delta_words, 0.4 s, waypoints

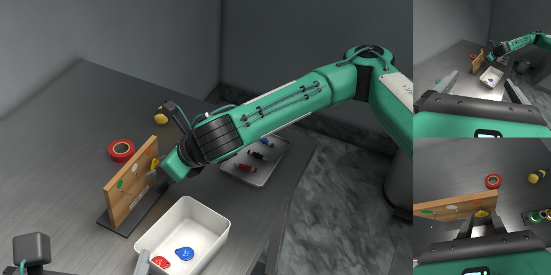R -102 745 679, -58 74 33, 49 0 87, 42. L -134 478 300, 3 46 89, 99 10 -9, 110. Camera 823, 0 69 72, 100 0 0

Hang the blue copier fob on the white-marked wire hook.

R right 30 up 30 near 40 tipnear 5 ccw 2 tipright 10 close 1 L right 0 tipaway 0
